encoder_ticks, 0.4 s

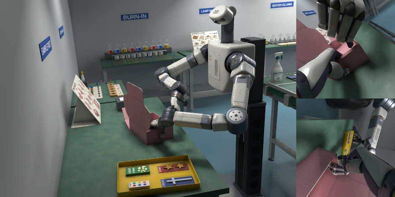R joints 64 19 -93 115 15 -50 -12, 472 128 917, 81 15 -57, -25 96 -10, 0, tips 34 65 102, 21 42 63, 5 40 64, -10 38 59, -22 38 54. L joints 34 46 -46 95 96 -57 -57, 510 145 839, 5 -25 -97, -19 95 -25, 4, tips 15 -37 123, 21 -57 125, 3 -56 124, -12 -58 121, -28 -59 109. Torso joints 702. Base. Camera 815 1592 1544, -16 -94 -31, -98 19 -7
2780,2268,991,3354,2222,1479,1911,0,34,65,102,21,42,63,5,40,64,-10,38,59,-22,38,54,2440,2573,1525,3129,3143,1401,1401,4,15,-37,123,21,-57,125,3,-56,124,-12,-58,121,-28,-59,109,702,0,0,2048

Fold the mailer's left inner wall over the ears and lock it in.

2719,2294,1002,3311,2167,1581,1927,0,34,65,102,21,42,63,5,40,64,-10,37,59,-22,37,55,2438,2570,1526,3123,3144,1403,1394,0,15,-50,119,21,-49,122,4,-49,120,-12,-57,121,-28,-58,109,701,0,0,2048
